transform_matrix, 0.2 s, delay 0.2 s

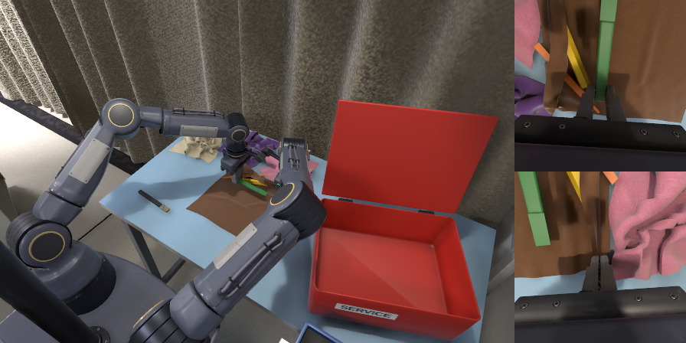R 653 -136 30, 17 13 -98, 98 0 17, 1. L 593 23 44, 0 3 -100, -100 3 0, 15. Base. Camera -18 -448 868, 59 37 -72, 54 -84 0
right matrix: -0.019 0.985 0.174 0.653 0.992 -0.003 0.128 -0.136 0.127 0.175 -0.976 0.030; gripper: 0.001
left matrix: -0.035 -0.999 0.000 0.593 -0.999 0.035 0.034 0.023 -0.034 0.001 -0.999 0.044; gripper: 0.015
base: 0.000 0.000 0.000

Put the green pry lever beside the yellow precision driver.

right matrix: -0.019 0.985 0.174 0.653 0.992 -0.004 0.128 -0.136 0.126 0.175 -0.976 0.030; gripper: 0.000
left matrix: -0.055 -0.998 0.002 0.594 -0.998 0.055 0.030 0.022 -0.030 0.000 -1.000 0.029; gripper: 0.009
